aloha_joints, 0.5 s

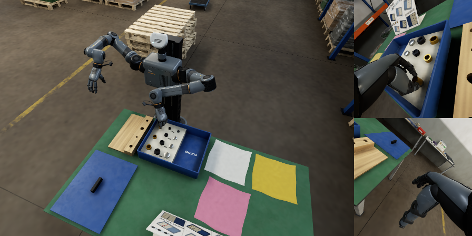R joints 80 129 -63 123 -71 63 -162, 429 -331 1060, 0 0 -100, 100 0 0, 96, tips 17 -13 122, 29 106 123, 6 107 125, -18 107 121. L joints 108 76 -102 140 73 -93 133, 481 186 928, 0 1 -100, -65 -76 0, 6, tips 17 -31 123, 25 -62 124, 6 -45 64, -14 -43 57. Torso joints 534. Base. Camera 1229 587 1985, -61 -23 -76, -38 92 3
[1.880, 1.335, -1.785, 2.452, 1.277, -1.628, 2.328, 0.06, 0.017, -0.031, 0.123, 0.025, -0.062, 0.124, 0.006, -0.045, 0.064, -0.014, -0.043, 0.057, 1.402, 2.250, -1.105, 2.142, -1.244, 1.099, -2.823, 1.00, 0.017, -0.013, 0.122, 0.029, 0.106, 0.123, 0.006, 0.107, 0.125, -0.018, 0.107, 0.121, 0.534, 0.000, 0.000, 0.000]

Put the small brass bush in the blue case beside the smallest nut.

[1.876, 1.327, -1.785, 2.458, 1.274, -1.630, 2.342, 0.00, 0.020, -0.043, 0.120, 0.024, -0.050, 0.120, 0.006, -0.045, 0.064, -0.014, -0.043, 0.057, 1.402, 2.251, -1.105, 2.142, -1.244, 1.099, -2.823, 1.00, 0.017, -0.013, 0.122, 0.029, 0.106, 0.124, 0.006, 0.107, 0.125, -0.018, 0.107, 0.121, 0.534, 0.000, 0.000, 0.000]
